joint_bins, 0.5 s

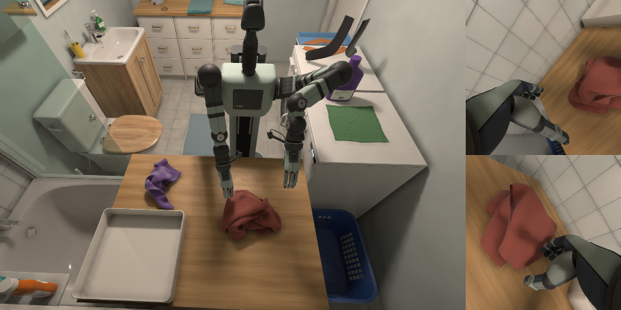R joints 140 -11 12 112 2 10 2, 524 -77 910, 0 -1 -100, 97 24 -1, 52, tips 13 7 105, 18 72 105, 3 72 105, -10 73 102. L joints 142 27 55 102 60 -7 -17, 543 147 1087, 0 0 -100, -100 0 0, 81, tips 13 10 103, 18 -89 104, 3 -89 105, -11 -90 102. Torso joints 704. Base. Camera 983 -41 1821, -58 -2 -81, -4 100 0

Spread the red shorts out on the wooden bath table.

109 127 128 122 131 140 125 165 128 128 128 128 128 128 128 128 128 128 128 128 128 128 128 128 128 128 128 255 128 128 128 128 128 128 128 128 128 128 128 128 128 128 128 128
